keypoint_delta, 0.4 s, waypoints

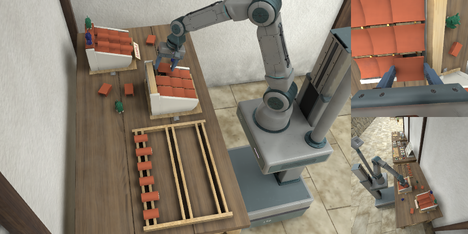R -44 1041 1106, -32 95 -6, -93 -32 -17, 65. Base. Camera 1169, 0 79 62, 100 -1 0

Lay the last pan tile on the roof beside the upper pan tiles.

R497512498490497499511504503 B500500500
